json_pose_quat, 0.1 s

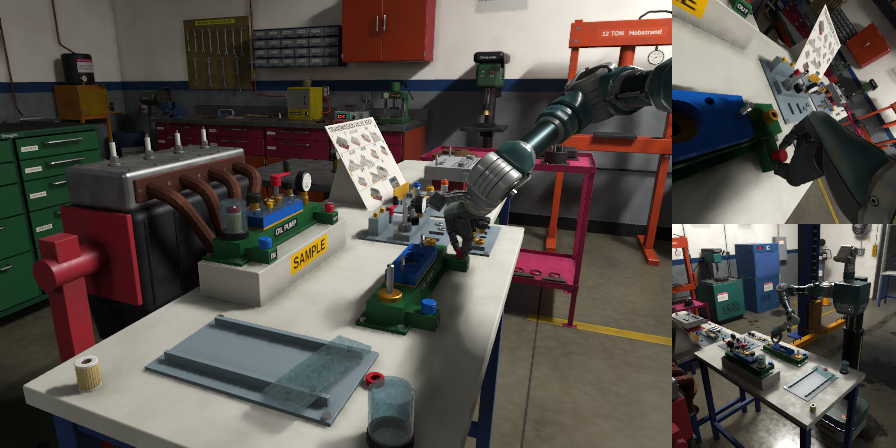R 440 -340 47, -5 -23 -97, 65 -75 14, 7, tips 15 30 124, 15 61 126, 7 44 66, -10 41 59, -22 40 54. Base. Camera 268 651 392, 41 -87 -28, -91 -42 -1
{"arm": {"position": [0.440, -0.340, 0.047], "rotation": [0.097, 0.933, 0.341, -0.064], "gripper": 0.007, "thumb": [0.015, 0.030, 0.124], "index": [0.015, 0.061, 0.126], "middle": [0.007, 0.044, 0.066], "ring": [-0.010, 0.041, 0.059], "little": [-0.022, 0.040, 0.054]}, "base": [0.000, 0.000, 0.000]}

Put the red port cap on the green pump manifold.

{"arm": {"gripper": 0.000, "thumb": [0.015, 0.032, 0.123], "index": [0.016, 0.058, 0.124], "ring": [-0.010, 0.042, 0.058], "little": [-0.021, 0.041, 0.053]}}
